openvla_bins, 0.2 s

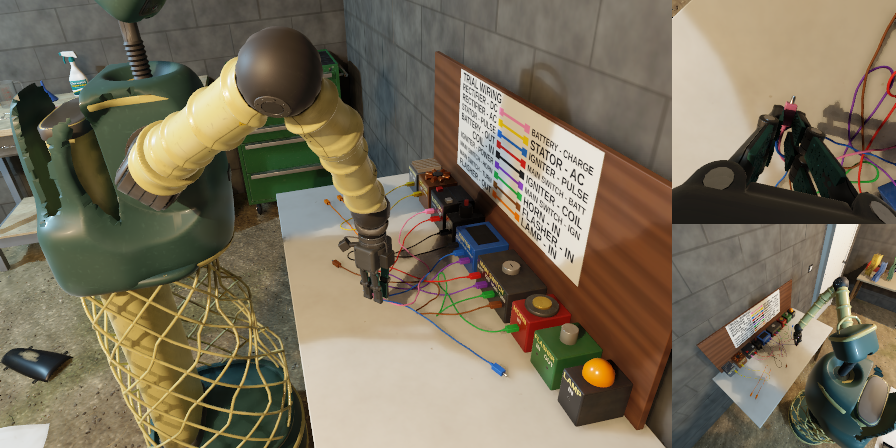R 97 163 1208, 9 85 52, 63 -45 63, 13. Base. Camera 850, -9 -86 -51

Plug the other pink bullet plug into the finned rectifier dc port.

115 89 118 129 146 139 0 128 128 128
